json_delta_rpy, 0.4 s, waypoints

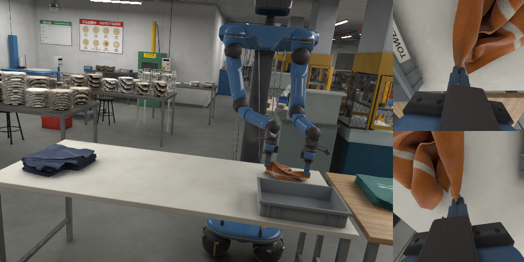R 453 61 83, 9 -3 -100, 97 -21 10, 4. L 511 270 82, 6 -2 -100, -96 27 -6, 5. Base. Camera 2188 -149 687, -96 -12 -25, -14 99 8

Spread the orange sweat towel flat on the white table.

{"right": {"position": {"x": 6.2, "y": -9.2, "z": 58.9}, "rotation": {"roll": -0.5, "pitch": -4.5, "yaw": -0.4}, "grip": 0.00}, "left": {"position": {"x": -2.0, "y": -4.2, "z": 59.1}, "rotation": {"roll": -1.5, "pitch": -5.0, "yaw": 3.4}, "grip": 0.03}, "base": {"forward": 0.0, "left": -0.1, "turn_left": 0.0}}
